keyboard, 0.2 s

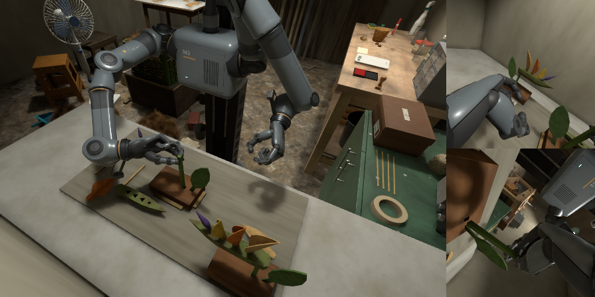R -119 498 445, 89 3 -46, 46 4 89, 6, tips 17 36 123, 25 59 125, 6 59 124, -14 43 56. L 106 488 452, -80 52 -31, -38 -2 93, 14, tips 17 -25 108, 26 -67 109, 6 -44 75, -13 -40 66. Base. Camera 691, 3 71 70, 100 -4 0

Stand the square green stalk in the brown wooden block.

R> d1 f5 w1 i1 l1 x6
